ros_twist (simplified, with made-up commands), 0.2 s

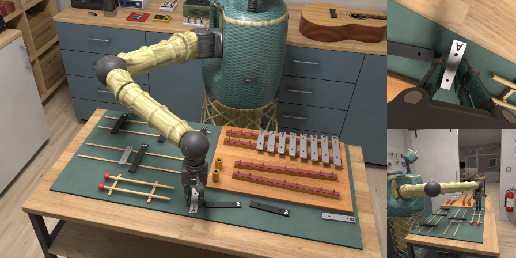R 830 -248 27, 0 1 -100, -8 -100 -1, 23. Base. Camera 1680 -252 977, -79 0 -61, -1 100 1

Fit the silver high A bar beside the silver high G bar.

twist: {linear: {x: 0.001, y: -0.001, z: 0.097}, angular: {x: 0.00, y: 0.00, z: 0.00}}
gripper: {position: 0.014}
cmd_vel: {linear: {x: 0.000, y: 0.000}, angular: {z: 0.00}}
